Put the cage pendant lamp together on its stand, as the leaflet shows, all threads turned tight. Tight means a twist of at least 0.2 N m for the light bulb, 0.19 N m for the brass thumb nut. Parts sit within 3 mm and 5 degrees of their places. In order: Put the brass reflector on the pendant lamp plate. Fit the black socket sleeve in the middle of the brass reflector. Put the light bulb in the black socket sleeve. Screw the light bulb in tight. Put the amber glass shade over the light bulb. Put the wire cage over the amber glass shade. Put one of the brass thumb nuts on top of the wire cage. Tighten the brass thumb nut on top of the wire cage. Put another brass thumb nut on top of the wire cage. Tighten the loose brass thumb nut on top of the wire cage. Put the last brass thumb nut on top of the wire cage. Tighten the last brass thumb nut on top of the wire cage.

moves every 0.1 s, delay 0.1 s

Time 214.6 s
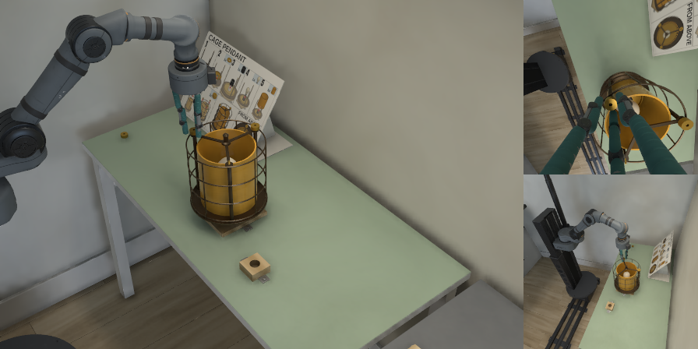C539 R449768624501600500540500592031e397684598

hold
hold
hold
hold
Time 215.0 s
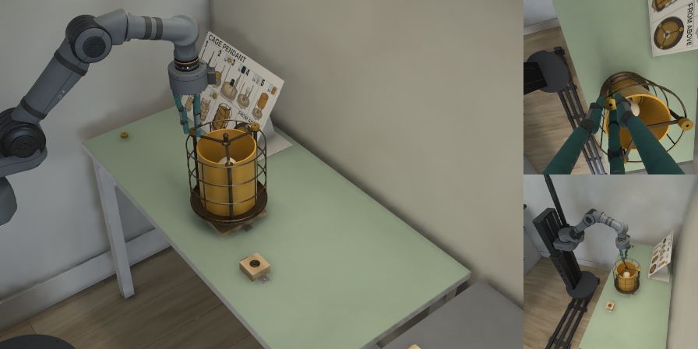C539 R449768624501600500539500592025e397684598

hold
R500500500500504500500
R500500500501522500490
R500500500501540500500
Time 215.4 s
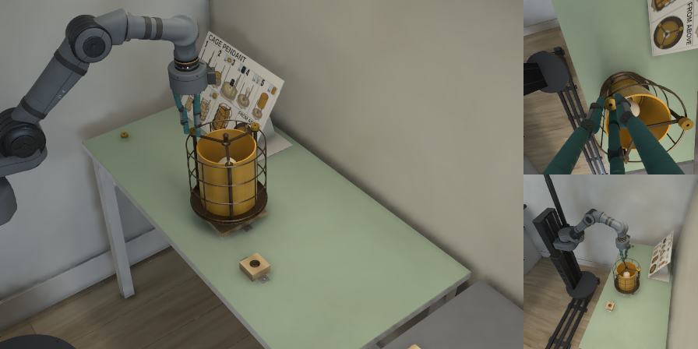C539 R449768624501600500545500589024e396684598

R500500500501549500500
R500500500501550501500
R501500500501550501500
R500500500501551500500
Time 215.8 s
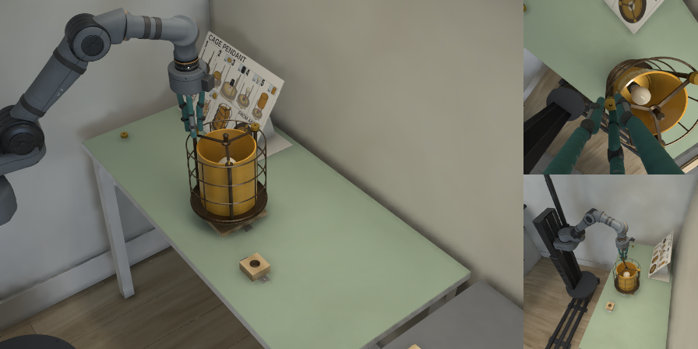C539 R449768624500600500593500537024e396684600

R500500500501551500500
R500500500501550500500
R500500500501551500500
R500500500501549500500
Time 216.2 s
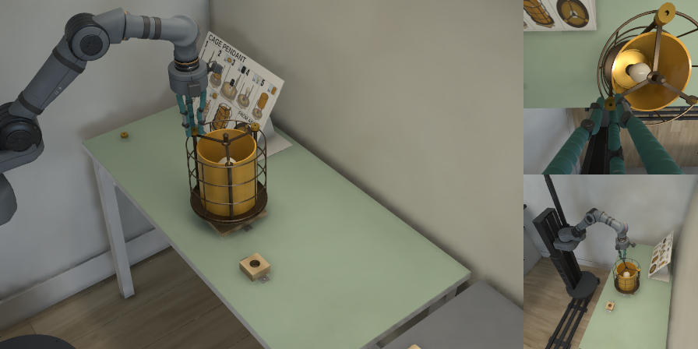C539 R449768624501600500588500453024e395685602

R500500500501541500500
R501500500501532500500
R501500500500523500500
R501500500500515500500
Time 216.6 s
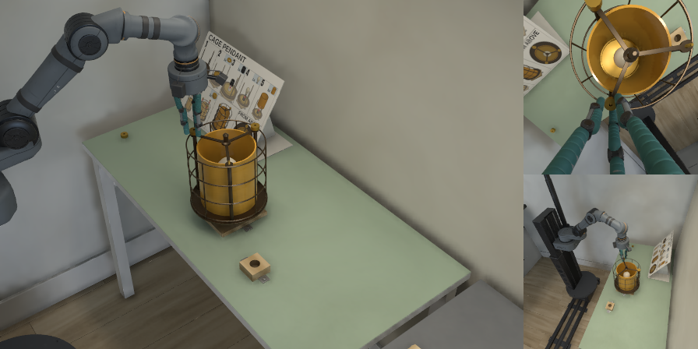C539 R449768624501600500556500417024e394685603

R501500500500508500500
hold
hold
R501500500500501500510
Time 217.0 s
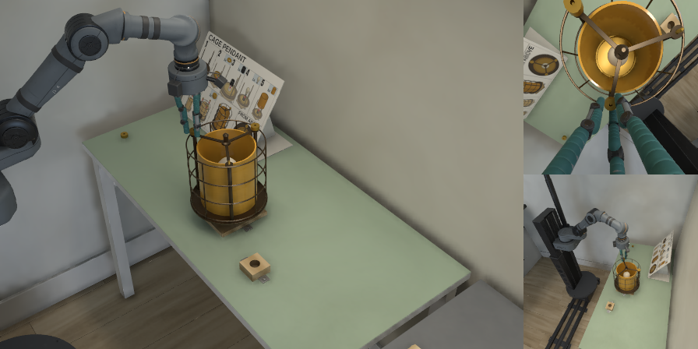C539 R449768624501600500551500414024e394686603

hold
hold
R499501500
hold
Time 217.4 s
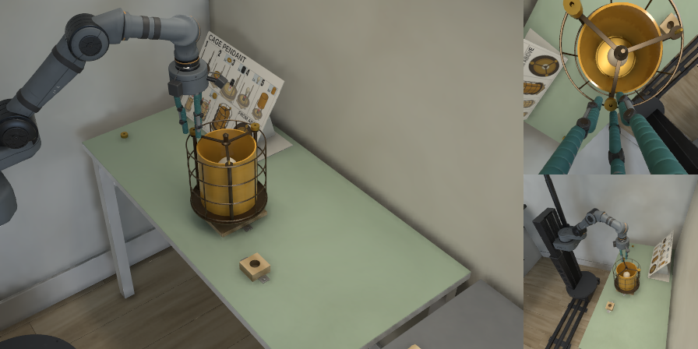C539 R450768624501600500550500413034e394686603

hold
hold
R500489500500500500506
R499476501500499500500
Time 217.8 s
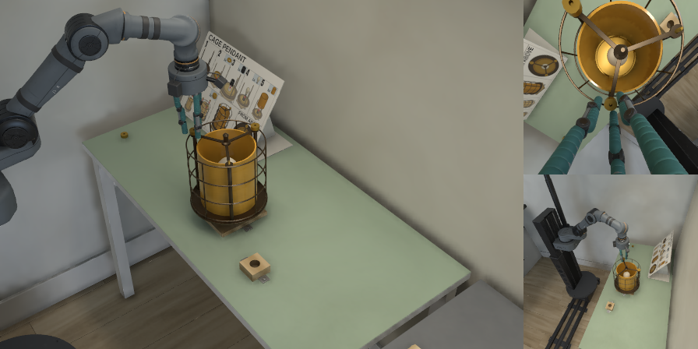C539 R449767624500600500550500413034e394685603

R494468506500496500500
R487469514500491500500
R479478525500482500500
R473488533499474500500
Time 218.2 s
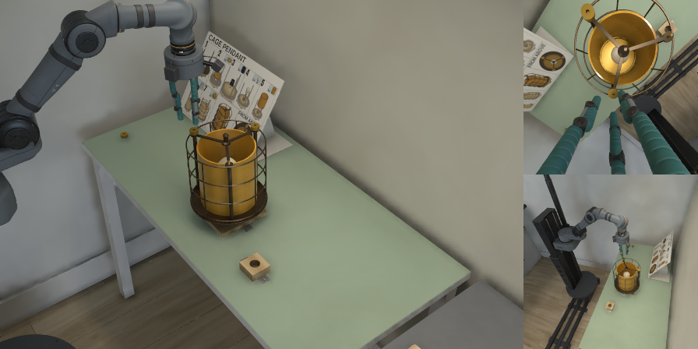C539 R446754628501600500559500419040e390682605

R470499537499468500500
R470507536499464500500
R471512534500462501500
R472514534500462501500
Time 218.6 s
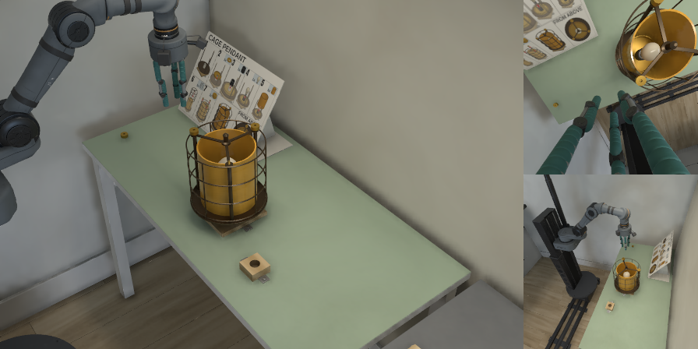C539 R433755644501600500591499457040e382680612

R473516533500463500500
R472518533500463500500
R473519533500463499500
R474521533500462500500
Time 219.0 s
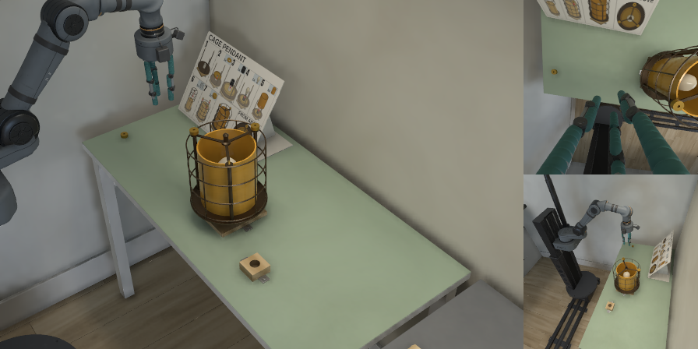C539 R421762658500600500599500513040e377681620

R474522531500462500500
R475523531500463500500
R475524530500463500500
R475525531500463500500
